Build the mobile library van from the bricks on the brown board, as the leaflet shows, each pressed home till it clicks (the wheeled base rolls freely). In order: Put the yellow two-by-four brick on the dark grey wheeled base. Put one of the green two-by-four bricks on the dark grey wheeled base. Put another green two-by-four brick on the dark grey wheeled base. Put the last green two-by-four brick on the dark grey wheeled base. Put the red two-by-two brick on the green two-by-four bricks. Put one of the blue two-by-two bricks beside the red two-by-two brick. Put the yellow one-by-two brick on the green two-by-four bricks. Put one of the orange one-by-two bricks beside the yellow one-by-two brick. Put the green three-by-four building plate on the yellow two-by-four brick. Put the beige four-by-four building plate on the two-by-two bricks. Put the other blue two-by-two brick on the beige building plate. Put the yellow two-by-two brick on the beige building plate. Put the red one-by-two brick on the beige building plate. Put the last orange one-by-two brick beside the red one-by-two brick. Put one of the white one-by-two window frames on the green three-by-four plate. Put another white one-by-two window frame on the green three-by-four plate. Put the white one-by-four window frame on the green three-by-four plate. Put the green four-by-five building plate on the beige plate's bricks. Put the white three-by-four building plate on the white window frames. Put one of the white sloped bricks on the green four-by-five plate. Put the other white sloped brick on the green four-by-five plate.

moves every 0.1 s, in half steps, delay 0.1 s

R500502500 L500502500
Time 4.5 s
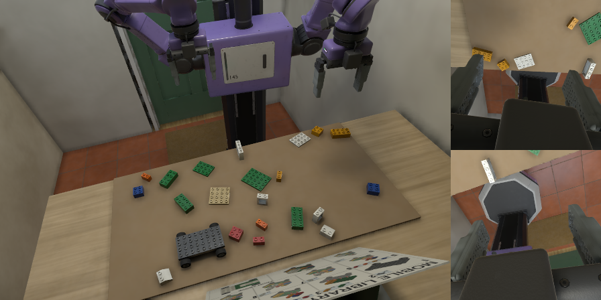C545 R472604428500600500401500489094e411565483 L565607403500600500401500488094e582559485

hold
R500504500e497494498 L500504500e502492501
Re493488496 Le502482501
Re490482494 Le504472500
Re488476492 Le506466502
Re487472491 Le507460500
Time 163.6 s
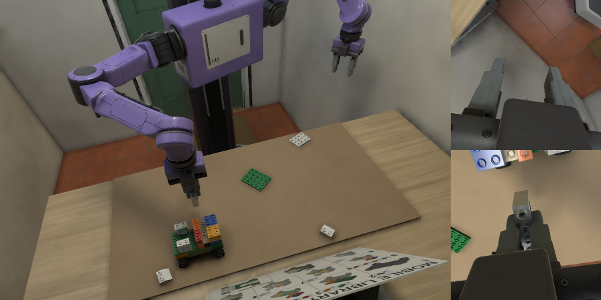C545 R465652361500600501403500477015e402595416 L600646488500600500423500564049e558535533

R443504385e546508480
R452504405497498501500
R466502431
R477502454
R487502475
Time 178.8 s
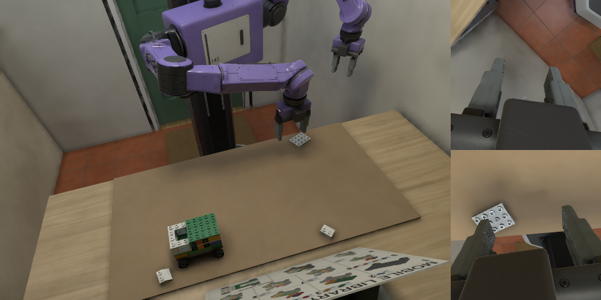C545 R545665429499600500407499462080e462592414 L600646488500600500423500564049e558535533

R552584567501464498500
R534560543499476497500
R516532520499488497500
R506516506
hold
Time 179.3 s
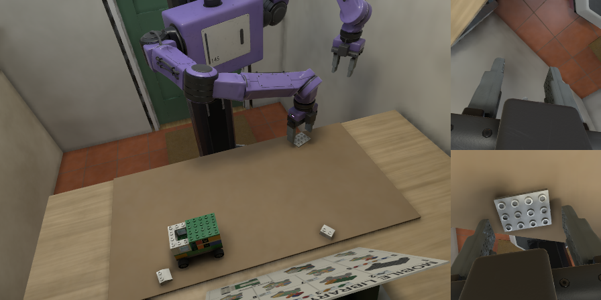C545 R555679441499600500419499442080e476603421 L600646488500600500423500564049e558534533

hold
hold
R501514498
R500526500500500500495
R500530500
R500524500
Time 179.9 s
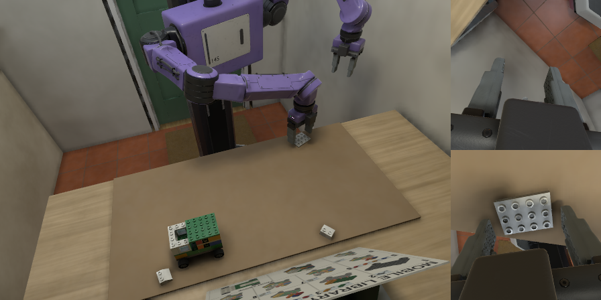C545 R555682441500600500419500442075e477605421 L600646488500600500423500564049e558534533

R500516500
hold
hold
hold
R500502500500500500460
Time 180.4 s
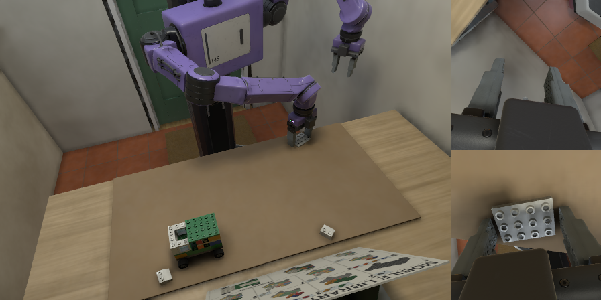C545 R555684441500600500419500442075e477606421 L600646488500600500423500564049e558534533

R500502500500500500460
R500502500500500500460
R500502500500500500490
R500498500500500500490
R500488500500500500490
R498472499e494488494
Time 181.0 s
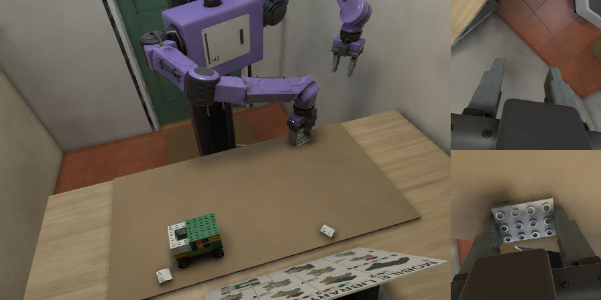C545 R555684441500600500419500442063e477605421 L600646488500600500423500564049e558534533

R490444494500496500500e480474487
R475418487500494500500e468458479
R452398471500486500500e444442469
R427394458500480500500e416440460
R400400441502472501500e391450456
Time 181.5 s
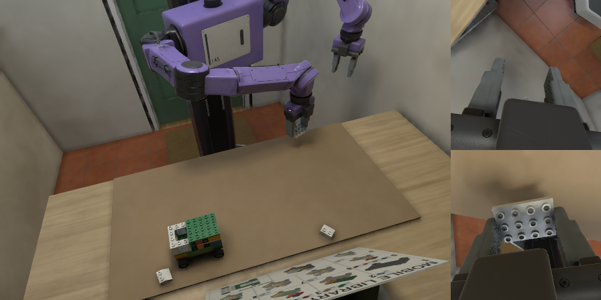C545 R550668438501600500422500437063e471598418 L600646488500600500423500564049e558534533

R379414429501466503500e371464457
R367442422501462503500e359484464
R364470420501460503500e357500475
R361490420501460503500e357518486
R363498421501462503500e354522499
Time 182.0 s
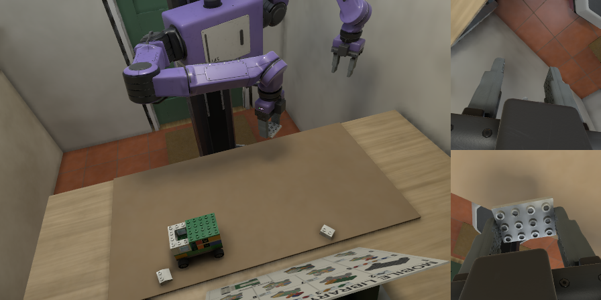C545 R522653422501600500442501418063e442592409 L600646488500600500423500564049e558535533

R361502420501462503500e359526512
R361504420501462503500e363526524
R362504419499460502500e370524536
R362504419499460502500e379526544
R361504420499460502500
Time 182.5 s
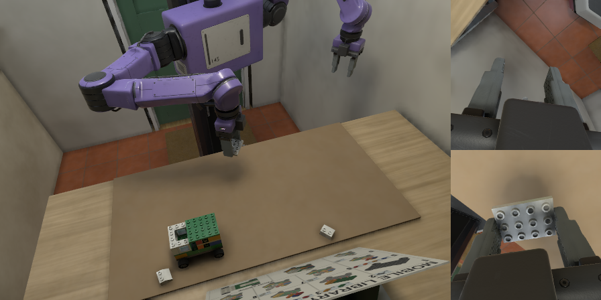C545 R491652404501600500470501405063e410597412 L600646488500600500423500564049e558534533

R361504420501462503500
R362504419499462502500
R362504419499460502500
R362502419499460502500
R364502422499462502500
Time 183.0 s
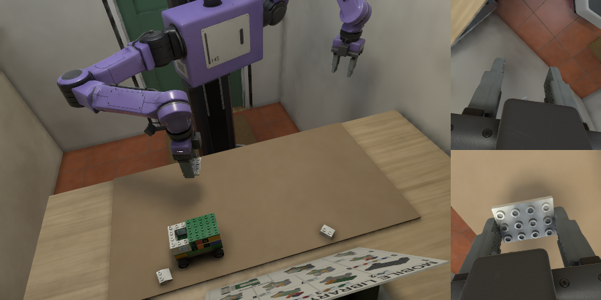C545 R460653386501600500500500400063e388601425 L600646488500600500423500564049e558534533

R379502429499466502500
R397502441499472502500
R427502458499480502500
R452502471499486502500
R475504487
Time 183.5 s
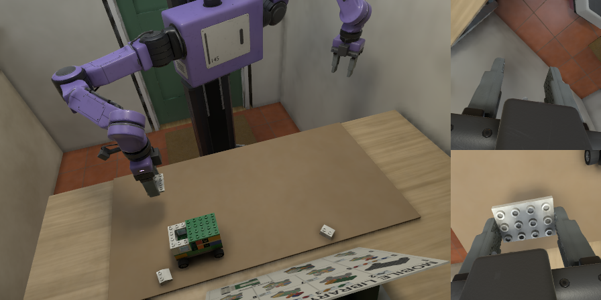C545 R436653372501600500523500403063e379602433 L599646488500600500423500564049e558534533

hold
R498502499
hold
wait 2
B501500500
B508500500
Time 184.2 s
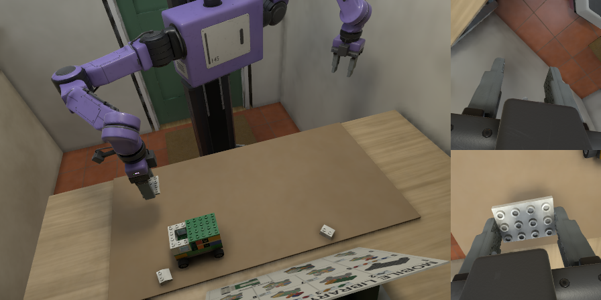C545 R435653371500600500525500403063e379602434 L600646488500600500423500564049e558534533

B522500500
B537500502
B549501505
B556501506
B557501503
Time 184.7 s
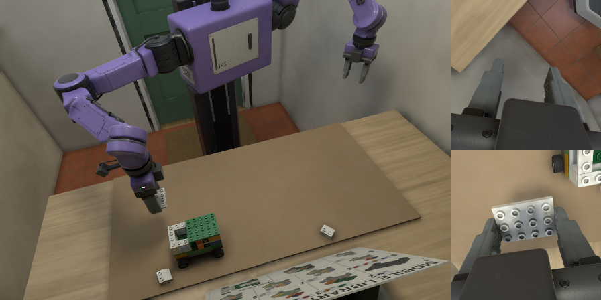C545 R444653357500600500525500403063e386602422 L608646473500600500423500564049e566534521

B553501501
B544500500
B531500500
B516500500
hold
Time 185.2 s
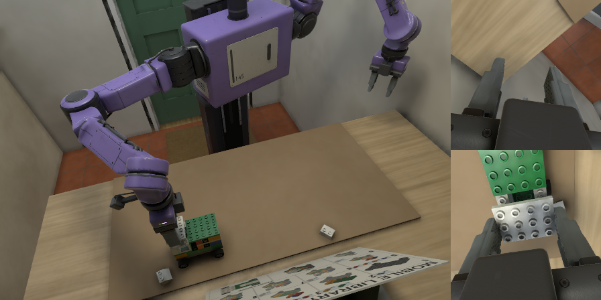C545 R457653336500600501525501403063e400602400 L622647453500600500423500564049e579534500

hold
hold
hold
hold
hold
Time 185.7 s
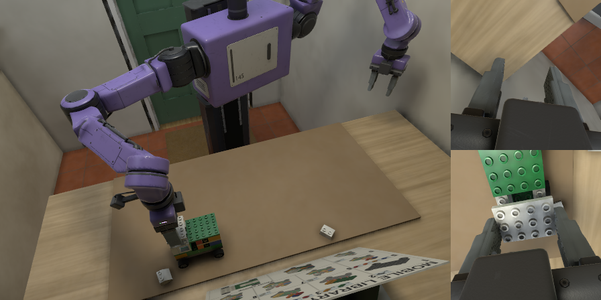C545 R457653337500600500525500403063e401602399 L621646454500600500423500564049e580534499

hold
R496504507
R495512508
R497528505
R501538503
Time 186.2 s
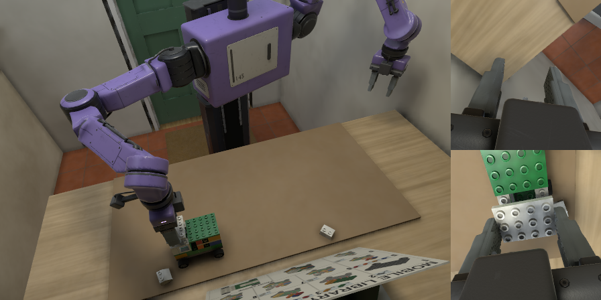C545 R456655338500600500525500403063e400602400 L621646454500600500423500564049e580534499

R502534501
R502522501
R501512503
R500510504
R500510504
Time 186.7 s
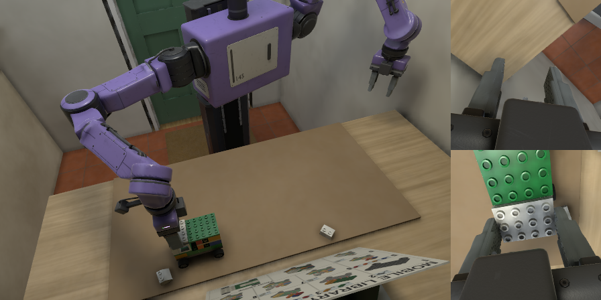C545 R456659338500600500525500403063e400603400 L621646453500600500423500564049e580534499

R498514503
R497522501502500501500
R496530500504500500500
R494538498
R492542497
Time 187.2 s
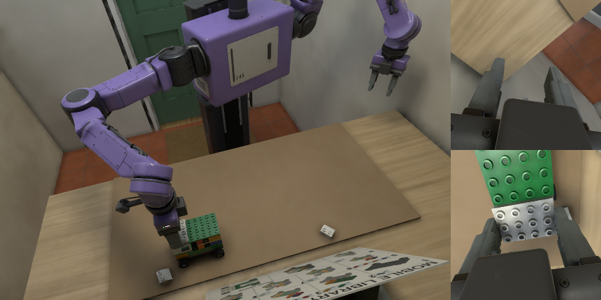C545 R457659338500600500525500403063e400603400 L622646454500600500423500564049e580534499

hold
hold
R495532497503500502500
hold
R497532498
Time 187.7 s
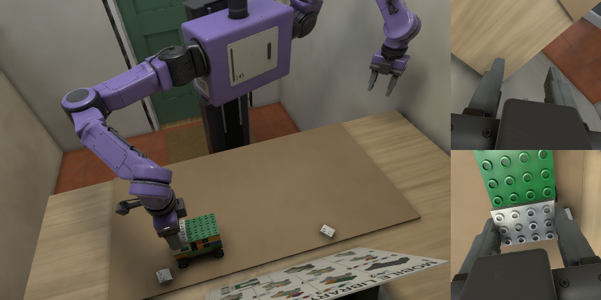C545 R456661338500600500525500403063e400603400 L621646454500600499423500564049e580534499

hold
hold
hold
R495536497
R495540497
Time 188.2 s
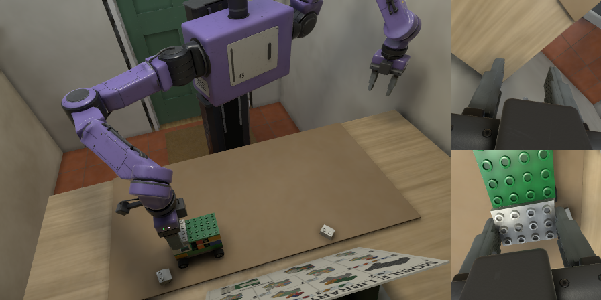C545 R456661338500600500525500403063e400603400 L621646454500600499423500564049e580534499

R493542496
R493542496505500503500
hold
hold
hold
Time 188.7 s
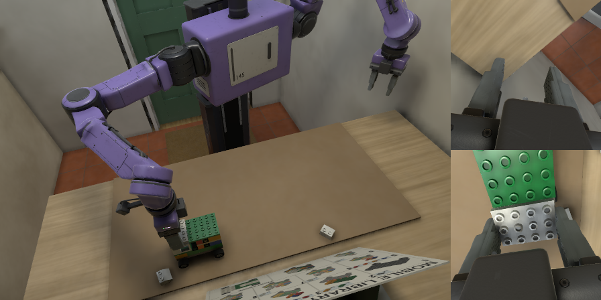C545 R456661338500600500525500403063e400603400 L622646455500600499423501564049e580534499

hold
R497522498503500502500
R498506499502500501500
R500502500
R500502500500500500514
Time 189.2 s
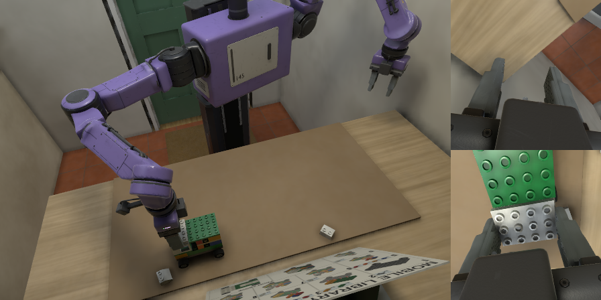C545 R456661338500600500525500403063e400603400 L621646454500600500423500564049e580534499

R502502501500500500508
hold
hold
R499502497
R500492500
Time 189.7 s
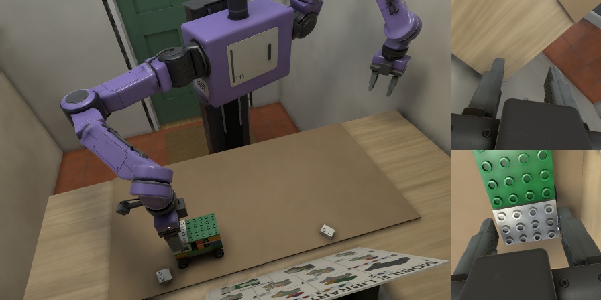C545 R457661338500600500525500403071e400603400 L621646453500600500423500564049e580534499

R500482500
R502474501
R500476500
R500484500
hold
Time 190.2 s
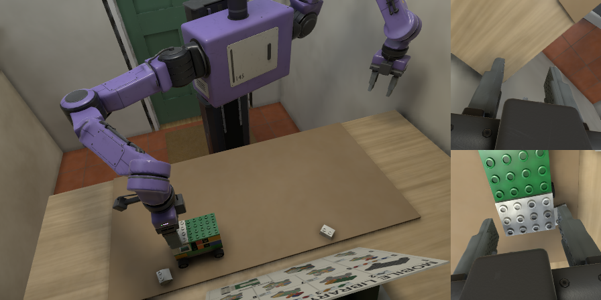C545 R457656338500600500525500403071e400603400 L621646454500600500423500564049e580534499

hold
hold
R500502500500500500460
R500502500500500500460
R500502500500500500460
R500502500500500500468
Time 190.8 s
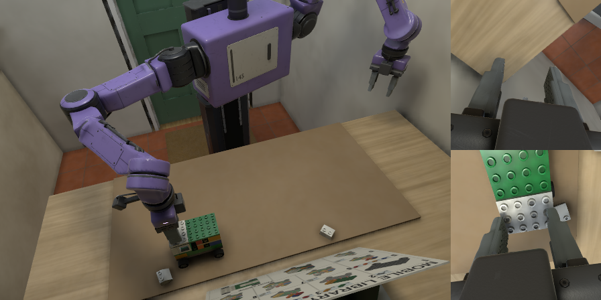C545 R457655338500600500525500403032e400603400 L621646454500600500423500564049e580534499

hold
hold
R500506500
R500512500
R497518501
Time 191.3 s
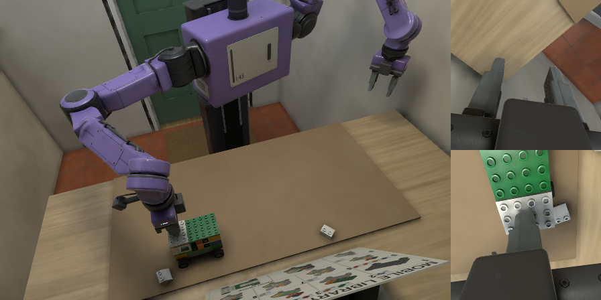C545 R457656338500600500525500403000e400603400 L621646454500600500423500564049e580534499

R497520501
R497522501
R497526501502500501500
R496532500503500502500
R494538498
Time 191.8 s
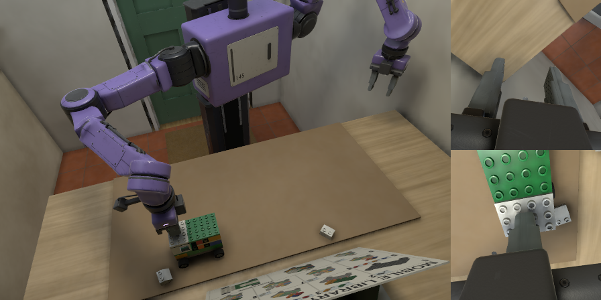C545 R456658338500600500525500403000e400603400 L622646454500600500423500564049e580534499

R494536498
R494536498
hold
hold
R497516501
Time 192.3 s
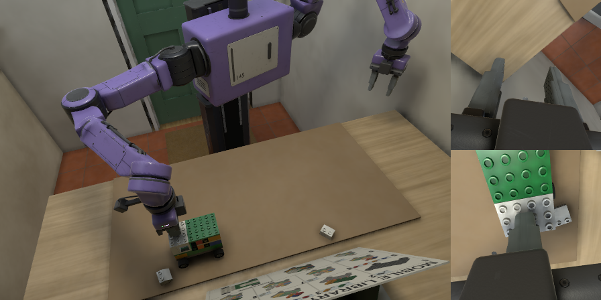C545 R456658338500600500525500403000e400603400 L622646454500600499423500564049e580534499

R500500500500500500500
R502496501
hold
R501496503
hold
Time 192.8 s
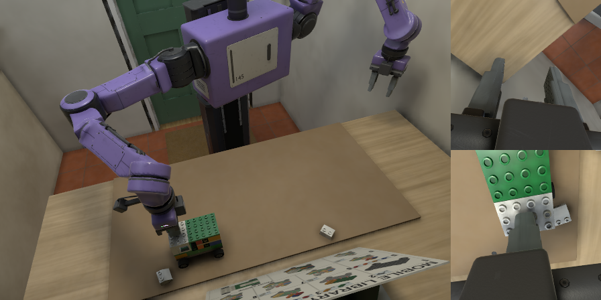C545 R456657338500600500525500403000e400603400 L621646453500600500423500564049e580534499

R500496500
R501492498
R509492501
R522496502500496500539
R546500506500492500500
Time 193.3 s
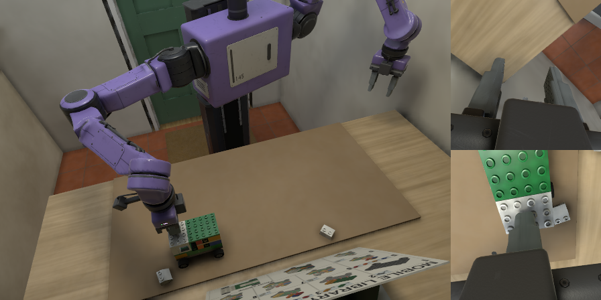C545 R457656338500600500525500403000e400603400 L621646453500600500423500564049e580534499

R571502508500486500500
R602502508500480500500
R624502511500476500500
R639502513500474500500e581492433
R645502515500474500500e592494435
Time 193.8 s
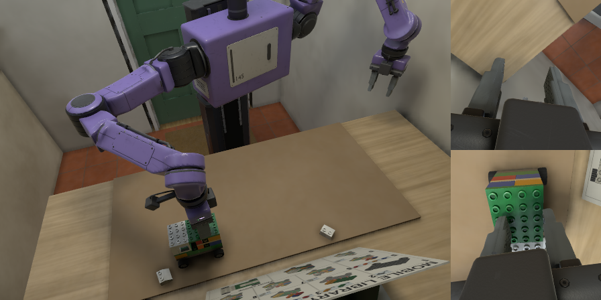C545 R477656340500600500538500408039e408601391 L621646454500600500423500564049e580534499

R647502516501472498500e598498440
R648502514501472498500e609498444
R648502514499472497500e617498451
R648504514498472499500e623498460
R648508514498472499500e623502472
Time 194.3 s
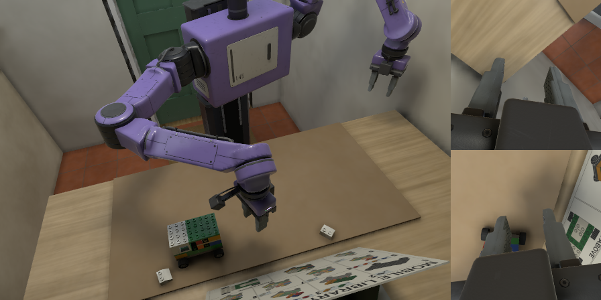C545 R514656343499600500559501419039e437600376 L621646453500600500423500564049e580534499

R648516514498472499500e632508480
R645540515499472497500e635524489
R642562513499474497500e634532503
R626586512498476499500e623546515
R603590509497480498500e607548521 Le500500500
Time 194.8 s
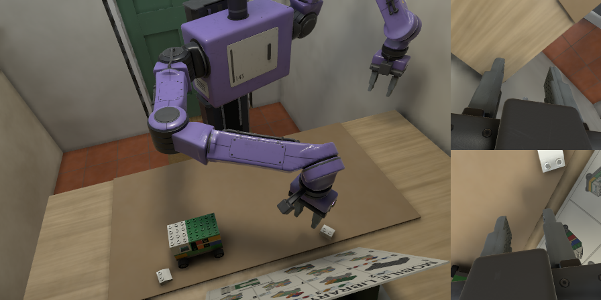C545 R546665346499600501575501434039e468605374 L621646454500600500423500564049e580534499

R574574507498486499500e576538523
R546554503497492498500e547528516
R523526501498496496500e523518508
Re506508502
hold
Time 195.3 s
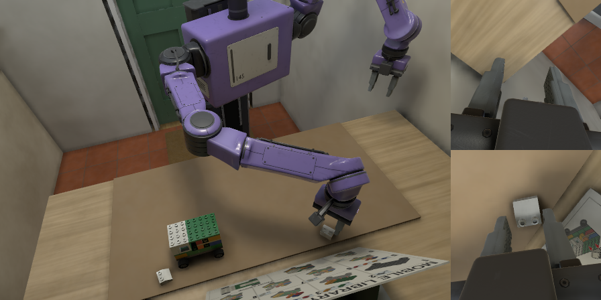C545 R557676347500600500579500439039e479610377 L621646454500600500423500564049e580534499

R499502497500500500500
R499502497
hold
hold
R500518500
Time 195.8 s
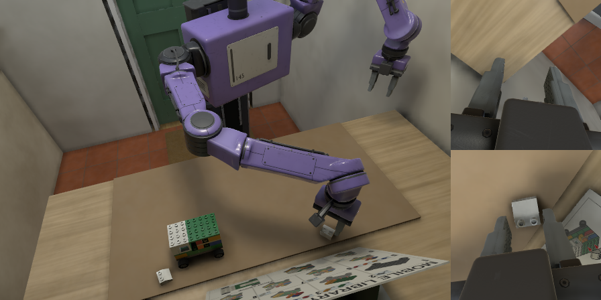C545 R557676347500600500579500439039e479611377 L621646454500600500423500564049e580534499

R500534500
R499542502
R499534502
R500520500
hold
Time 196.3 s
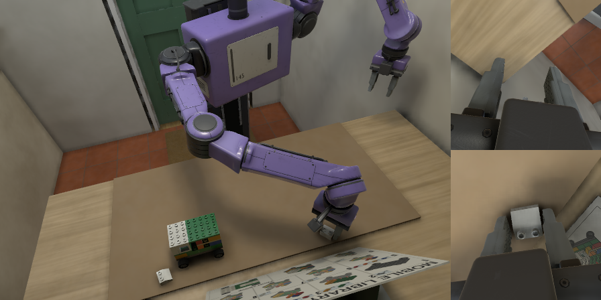C545 R557682347500600500579500439039e480613378 L621646453500600500423500564049e580534499

R500504500
hold
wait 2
R500502500500500500461
hold
hold
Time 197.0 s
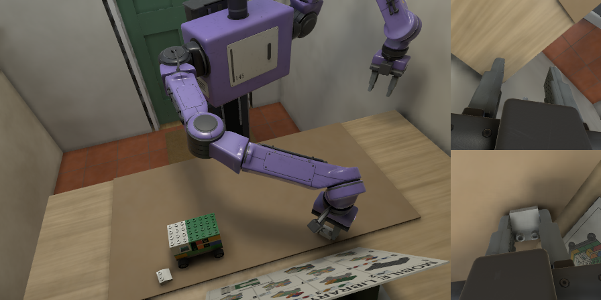C545 R557683347500600500579500439031e480613378 L621646454500600500423500564049e580534499

hold
R500500500
R500488500
R497472501
R488446500500502500500e480478490
R474422500500506500500e463464483
R449402498500512500500e438456479
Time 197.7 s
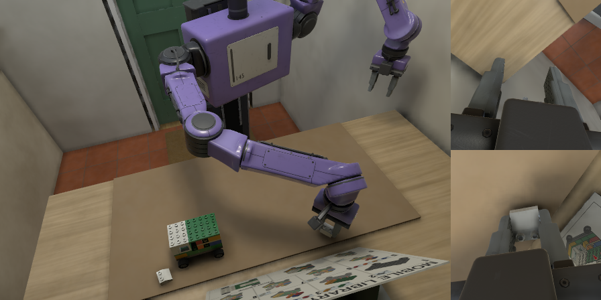C545 R556678347500600500579500439031e479611377 L621646454500600500423500564049e580534499

R421396497500520500500
R389402495502528501500
R366420495502532501500
R352446493503536502500e360468503
R347472494503536502500e363486514
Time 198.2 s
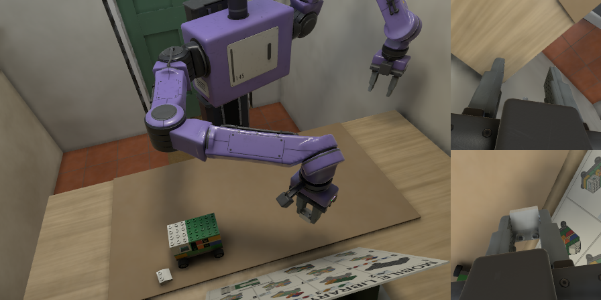C545 R538657346501600499568498427031e457600373 L621646454500600500423500564049e580534499

R345490493503538502500e361498527
R345498493501538503500e366502538
R347502494501538503500
R351502495502536501500
R366504495503532502500
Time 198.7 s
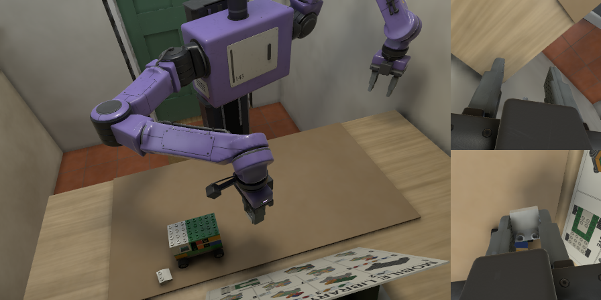C545 R503653345501600499544498410031e426598380 L621646453500600500423500564049e580534499

R386502496502528501500
R418502498502520501500
R447502497502514501500
R475502498
hold
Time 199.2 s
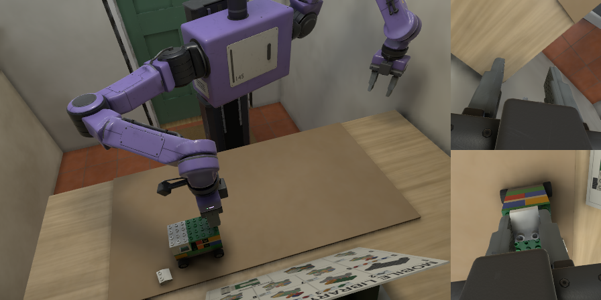C545 R480652344501600500526500403031e410600390 L621646454500600500423500564049e580534499

R497502501499500502500
hold
hold
R500502500
hold
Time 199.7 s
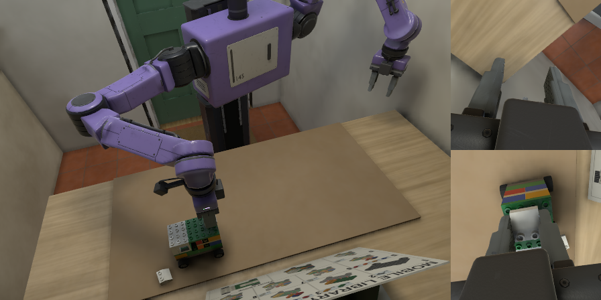C545 R479653344500600500525500403031e409600391 L621646454500600500423500564049e580534499

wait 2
R499506497
R499510494
R498516496
R499520497
R500520500
